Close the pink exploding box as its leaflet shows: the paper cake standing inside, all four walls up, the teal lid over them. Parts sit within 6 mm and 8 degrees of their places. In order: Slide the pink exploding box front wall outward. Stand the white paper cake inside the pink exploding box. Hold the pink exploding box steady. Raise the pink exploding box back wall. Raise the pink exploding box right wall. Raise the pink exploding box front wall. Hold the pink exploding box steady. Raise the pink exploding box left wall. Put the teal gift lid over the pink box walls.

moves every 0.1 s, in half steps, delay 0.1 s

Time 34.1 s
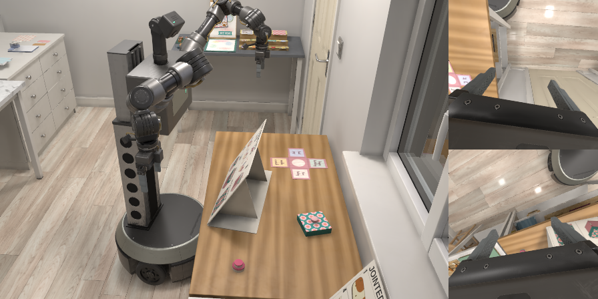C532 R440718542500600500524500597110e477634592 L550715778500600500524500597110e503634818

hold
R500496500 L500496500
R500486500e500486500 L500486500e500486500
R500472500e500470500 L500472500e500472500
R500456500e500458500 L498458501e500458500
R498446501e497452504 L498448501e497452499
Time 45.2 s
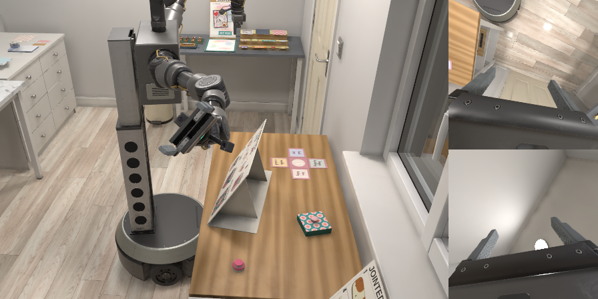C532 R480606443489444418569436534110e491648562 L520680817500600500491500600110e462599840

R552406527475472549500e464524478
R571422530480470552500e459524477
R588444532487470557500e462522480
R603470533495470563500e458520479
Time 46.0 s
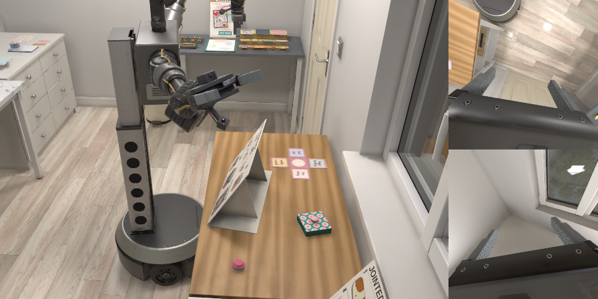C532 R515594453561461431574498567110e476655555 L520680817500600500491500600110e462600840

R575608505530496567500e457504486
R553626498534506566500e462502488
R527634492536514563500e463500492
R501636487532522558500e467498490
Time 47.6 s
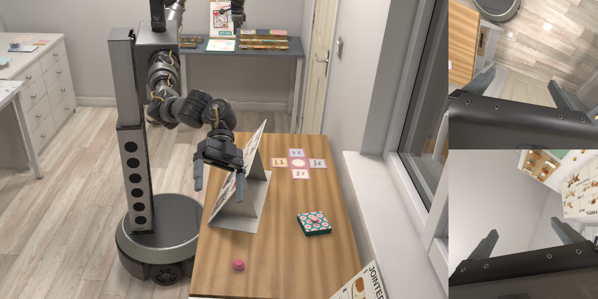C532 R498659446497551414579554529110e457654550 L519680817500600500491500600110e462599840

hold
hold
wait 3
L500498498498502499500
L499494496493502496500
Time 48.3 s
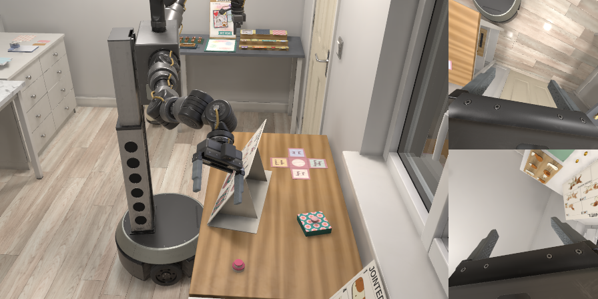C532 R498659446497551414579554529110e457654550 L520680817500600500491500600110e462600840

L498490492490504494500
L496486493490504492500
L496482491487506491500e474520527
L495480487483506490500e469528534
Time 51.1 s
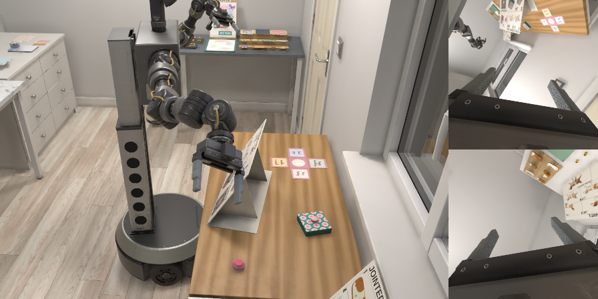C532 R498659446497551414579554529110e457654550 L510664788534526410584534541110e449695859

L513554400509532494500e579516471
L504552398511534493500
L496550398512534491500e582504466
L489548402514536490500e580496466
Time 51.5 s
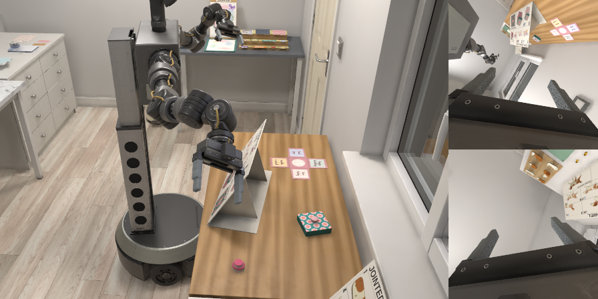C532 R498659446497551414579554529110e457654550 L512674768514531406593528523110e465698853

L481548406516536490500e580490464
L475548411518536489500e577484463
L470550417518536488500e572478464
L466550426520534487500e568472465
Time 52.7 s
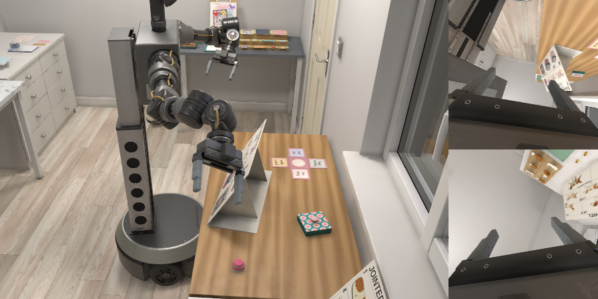C532 R498659446497551414579554529110e457653550 L494703731466566433592509461110e503682831

L475538500516522490500e529466475
L480534503517520492500e527466475
L483530506515516492500e523466478
L485528508513514493500e518472481
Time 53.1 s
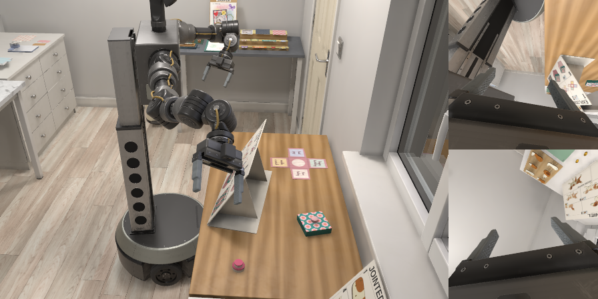C532 R498659446497551414579554529110e457654550 L489711730461575446586508449110e508675826

L488524509511512493500e515476484
L490520511509512496500e513482485
L492514510509508496500e511482487
L496510507506506499500e510486489
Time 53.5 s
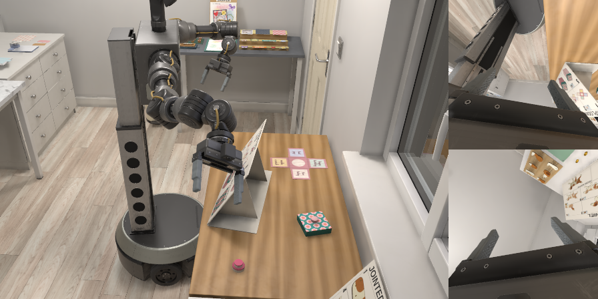C532 R498659446497551414579554529110e457653550 L487716732460580455581509443110e511671823

L497506503504504499500
L499504502
hold
hold
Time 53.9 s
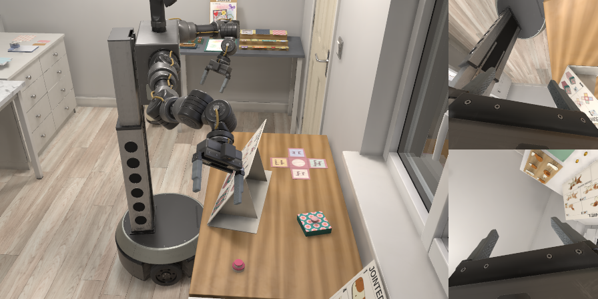C532 R498659446497551414579554529110e457654550 L486717733459581458580510441110e511670823

hold
R510544524511486503462 L532522472498486499460e504496493
R518590551523472509500 L565544445497470497460e511510479
R519618570532464513500 L584556430497462497460
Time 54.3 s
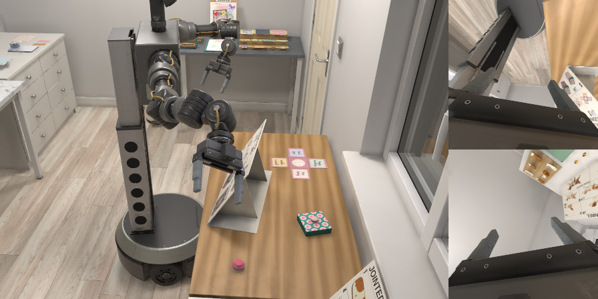C532 R499664448501554416576554536106e454652550 L490720729462581455583509446105e512671821

R519622571534464512500 L584558430495460497460
R518624576536464512500 L586558430495460495473
R516624576536464512500 L586558432495460495500
R514622577536462512500 L586558432495460495500e505562452
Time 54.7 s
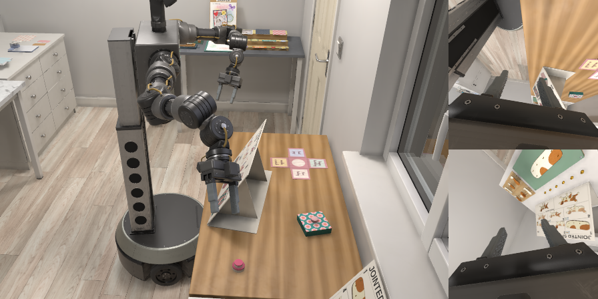C532 R504688462514571431560549563072e448650549 L507731716477580445595506469056e515681813

R514622577534462512500 L586558432497460495500e502564450
R516622576534462512500 L586558430497460495500e502558448
R516620576533462510500 L588556431495460495500e501550446
R516618576533464510500 L587558434495460495500e499550445
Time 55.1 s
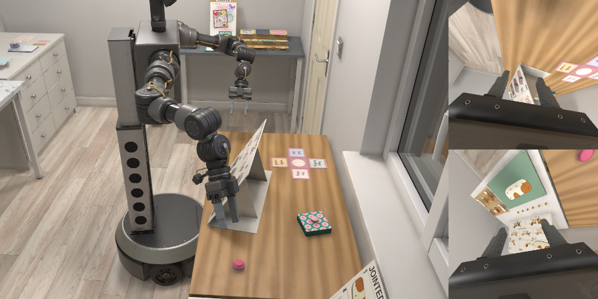C532 R507712477522585453537537585072e446651549 L524742702494579439600503495056e515692802

R516616576534464512500 L587556434495458495500e498546441
R516614576532464513500 L585556434495460495500
R514614575531464511500 L587558434495460495500
R511612571529466511500 L587558434495460497500
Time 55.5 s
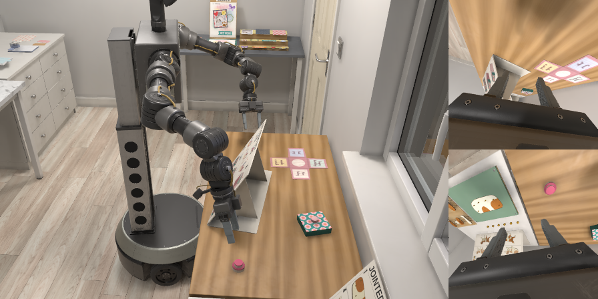C532 R510735492523595479512519598072e453657549 L541754689512577438598501521056e515701790

R511608563527468510500 L585556436497460495500
R508602550522476507500 L585556436497460495500
R506596534515484505500 L581552442497462495500
R502590518507492502500 L553534463497474497500
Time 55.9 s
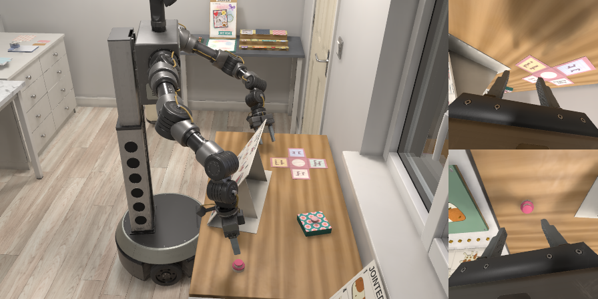C532 R512756503520598500492502600072e466669552 L558765676530575441589500546056e513707773

R500580508 L521512485
R497548503e514532507 L504500499
R498516500e506510501
hold
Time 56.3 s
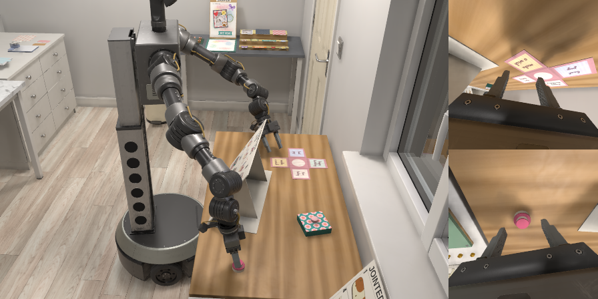C532 R512770505519598502489500599072e470676554 L563768673535575444585500553056e512709769

hold
hold
R504520499 L508514490
R508540500 L516528480
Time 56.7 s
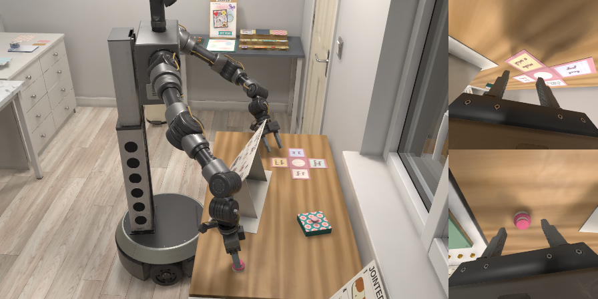C532 R512770504519598502490500599072e471677554 L563768673536574443585500553056e512709768

R510554500 L520538473
R510550498 L520538473
R508532498 L518532473
R502510500498498500500 L517522477
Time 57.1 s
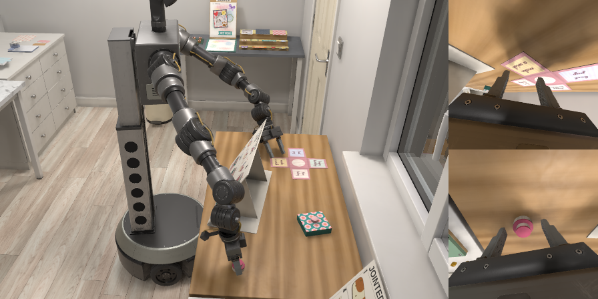C532 R514780504519598503489499599072e479687560 L567776667535575443585500553056e510709758

L509514486
L503512495
L500514500
L500514502
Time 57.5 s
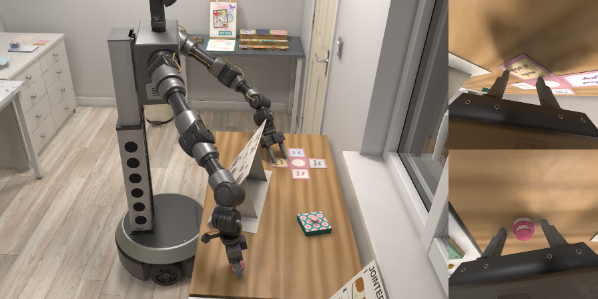C532 R514780504519598502489500599072e479688560 L568779665536574443585500553056e509709754

hold
hold
hold
R502500501500500500468
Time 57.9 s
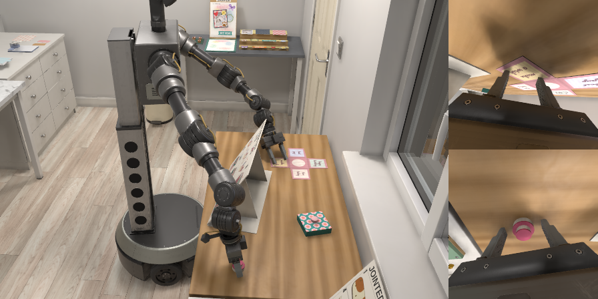C532 R514780504519598502489500599072e479688560 L568779665536574443585500553056e509710754

hold
R500500500
hold
hold
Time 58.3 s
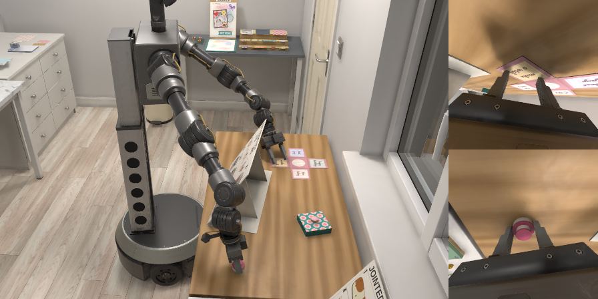C532 R514780504519598502489500599042e479687560 L568779665536574443585500553056e509710754

hold
R502494500
R504456499 L499510502
R512414499
R531388499498500499500 L493510514
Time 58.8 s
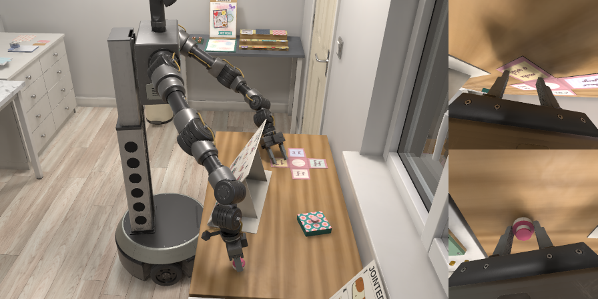C532 R515772504519598502489501599042e476680557 L568779665536574443585500553056e509710754

R553390500495500497500 L486512528500502502500e505506538
R568398500493500496500 L477512549500506502500
R575402503493500496500 L470512563502510501500
R576404506492500494500 L463512571502510501500
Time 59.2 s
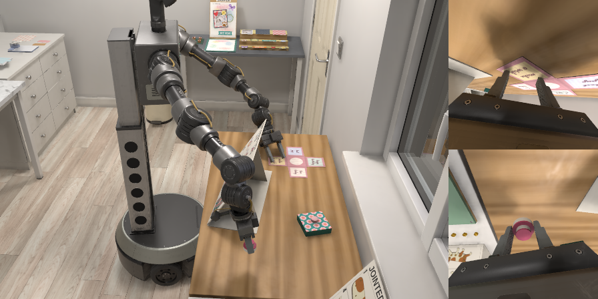C532 R526751503522598498489505599042e480669557 L565779671534573441587500550056e510712765

R577404514490500492500 L461512567502510501500
R577402521487498491500 L456512566504510501500
R576398527487498487500 L454512565505510503500
R578396533486496485500 L453512563505510503500
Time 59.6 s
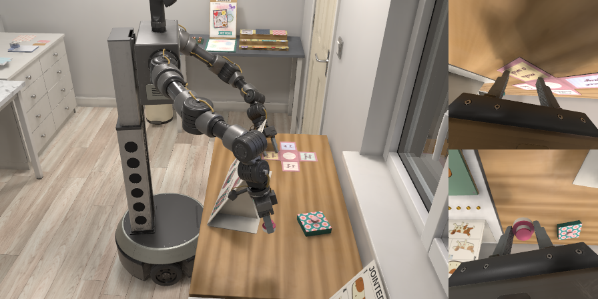C532 R542732507528595490489513598042e479661556 L557779683530573439590500544056e509714780

R578398541484496485500 L453512561502510501500
R570410551487494487500 L449512560502510501500e483502568
R562420559489494488500 L446512558502510501500e483500566
R552434570492492492500 L444514557502510501500
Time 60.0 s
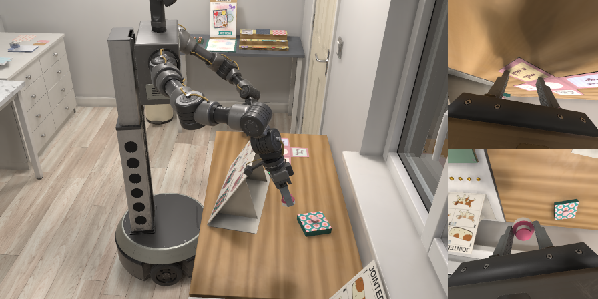C532 R555713517537591483487524596042e476656555 L548779694527573437592500539056e506714794

R548444581494490493500 L443512555502510501500
R542458597497490497500 L441512553502510501500
R536466609500488500500e516486508 L440512551504510501500
R529478621503486503500e519476510 L438514550504512501500
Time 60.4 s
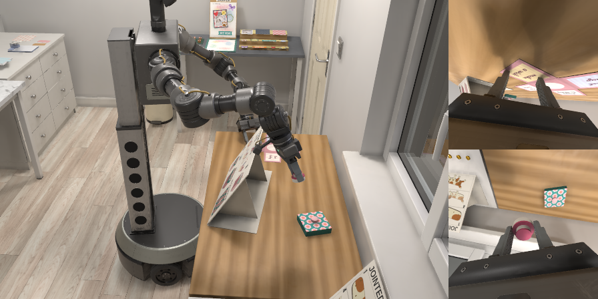C532 R564704535541589483481527594042e478655556 L538779703523573436594500534056e501715806

R525486628508484506500e524468513 L436514548504512501500
R519492631508484508500e528468516 L431514547502512501500
R517494630508484508500e533470519 L429514548502510501500
R515496632508484508500e536466522 L425514547502510501500
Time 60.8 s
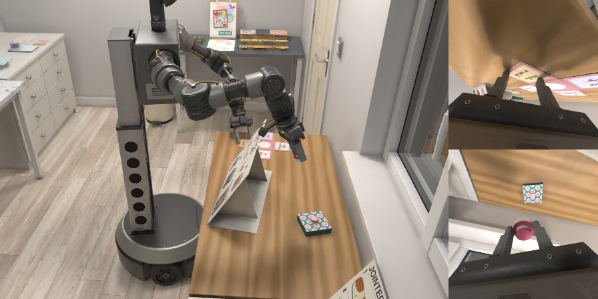C532 R568702560539592490470522593042e483648558 L526779712519573435596500527056e495715816

R513496633509486510500e540458528 L426514543502510501500
R508498634509486510500e539446532 L434514534502510501500
R503498631509484510500e538440536 L451514526
R498500628506484509500e536440539 L469514518504506501500
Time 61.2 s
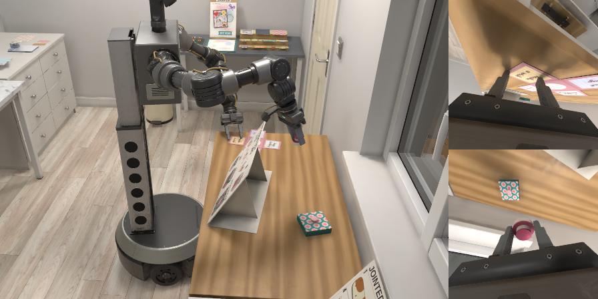C532 R570701586534594499460516590042e491639565 L515779718515573433597500522055e489715824

R493502627506486509500e541452542 L482512511
R490502628505486511500e546464545 L491502506
R484504629505486511500e547462550 L498490507502504501460
R479504628503486512500e546462555 L525476517502518500460
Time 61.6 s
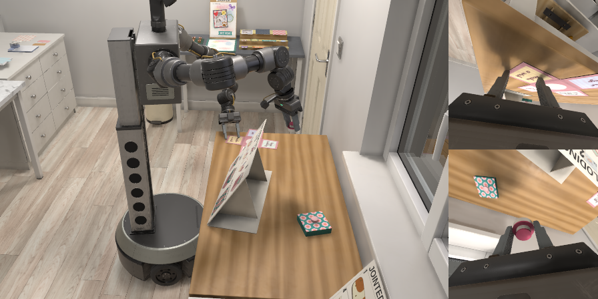C532 R568702611527596504451510586042e500630574 L513779719514574434598500520055e489714825

R475504627503486512500e547468557 L554462528500532500460
R473506628503484512500e552478562 L573458538502542500460
R475508625503484512500e550480564 L573460538500544502500
R473508626503486512500 L573462538500546502500
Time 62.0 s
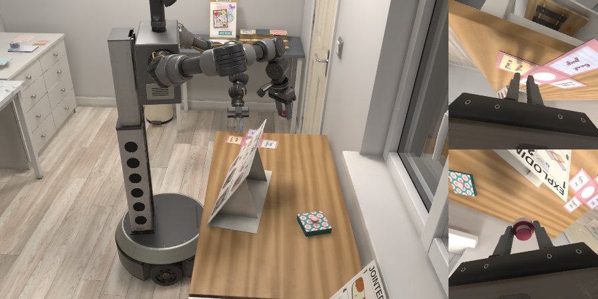C532 R562703637519598507442505581042e510624586 L525772725497574433600500495001e499701824

R473508626502486510500 L571462538500544500500
R471514626502486510500 L573460540502544500500
R469520621502486510500e548498581 L567464537502542500500
R468530615502486508500e544502582 L545474524500528500500
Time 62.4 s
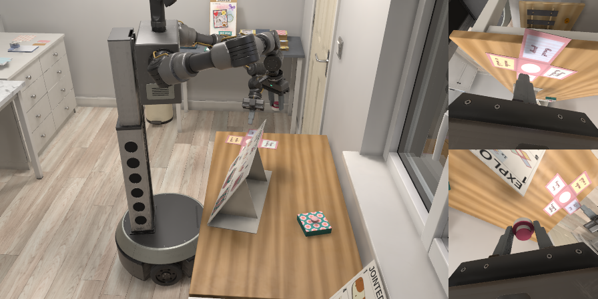C532 R557705662512599510434500575042e520623602 L539764733477574437594500465000e511688815

R466538607502486508500e542510582 L519490510
R463548603501486506500e541524578 L500500502
R463556602501488504500e540530583
R463570595500488502500
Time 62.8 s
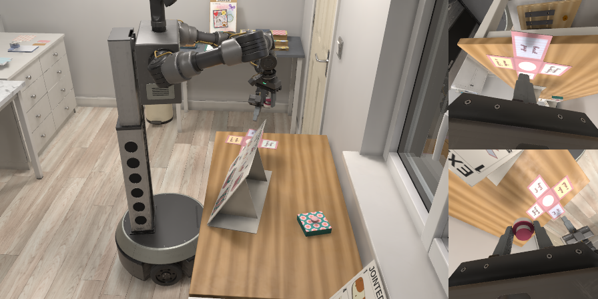C532 R550715683507599511428497569042e529626619 L542763734474574438592500461000e513685812

R462580589500488502500
R459592586500488500500
R456598583500488500500
R458600574501490498500e521570579
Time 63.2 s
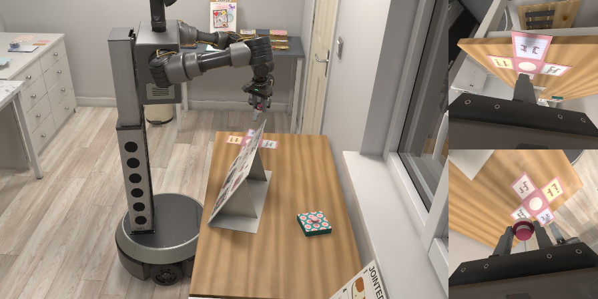C532 R542732700505599511422497563042e535638637 L542763734474574438592500461000e513685812

R465598560503492497500e514568567
R473592541503496495500
R478592528502500493500
R480596521504504493500
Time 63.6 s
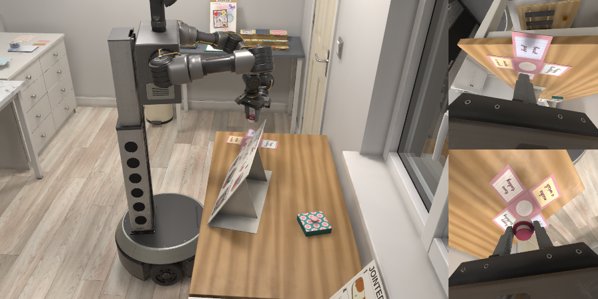C532 R536751710507599512420498560042e538652649 L542763734474574438592500461000e513686812

R481604515506504492500
R488594509
R493578504503502495500e496560509
R498544500
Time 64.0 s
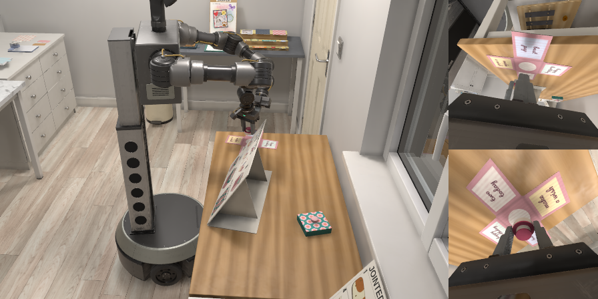C532 R533770712511598515421500562042e537668652 L542763734474574438592500461000e513686812

hold
hold
hold
hold
R510514500
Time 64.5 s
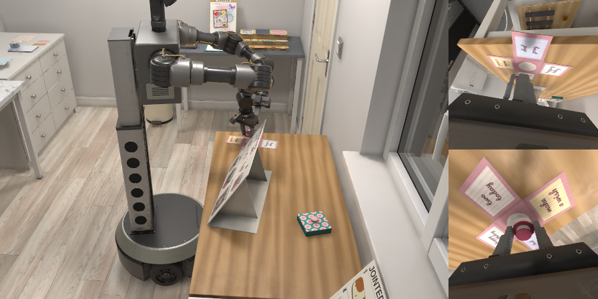C532 R533772712512598515421500562042e537670652 L542763734474574438592500461000e513686812

R519528502
R523534501
R519528502
R512522499
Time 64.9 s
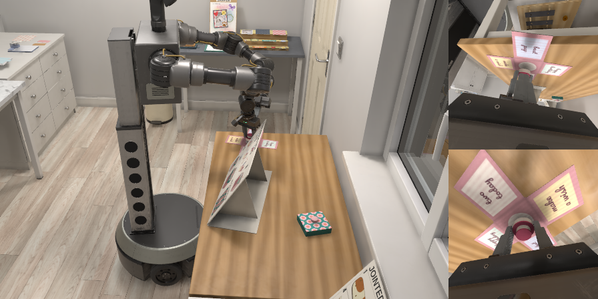C532 R536777712512598515422500562042e537674652 L542763734474574438592500461000e513686812

R504514501
hold
hold
hold
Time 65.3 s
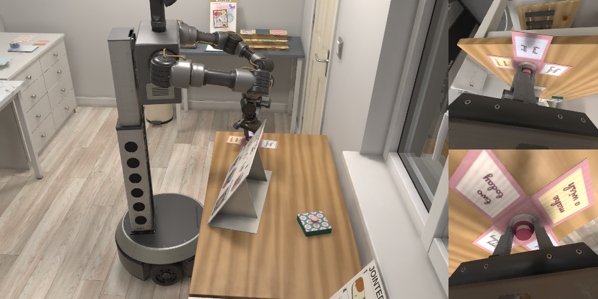C532 R537780712512598515421500562042e536675652 L542763734474574438592500461000e513685812

R500500500500500500516
hold
hold
hold
R498488499
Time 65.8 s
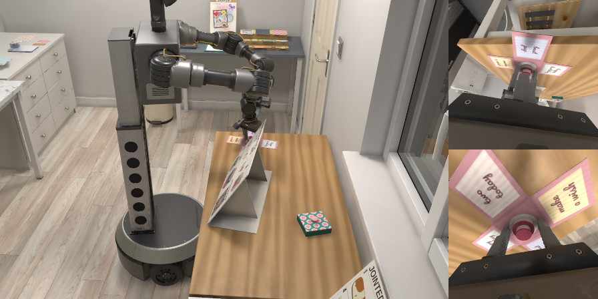C532 R537780712512598515421500562058e536675652 L542763734474574438592500461000e513685812

R497470495
R494454493e506460492
R494448491
R514456490497492503460
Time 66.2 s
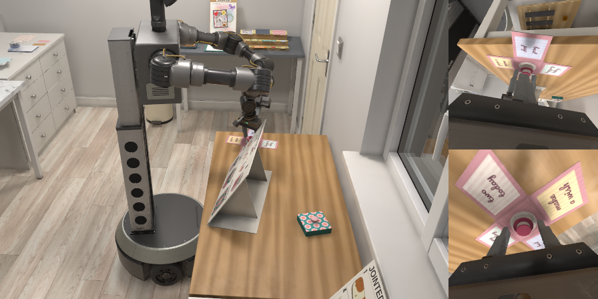C532 R537773711512598515421500562058e537669650 L542763734474574438592500461000e513686812

R553474491491480504460
R589488493487470505460
R601494492485466508460
R601494492487468507467e495480547
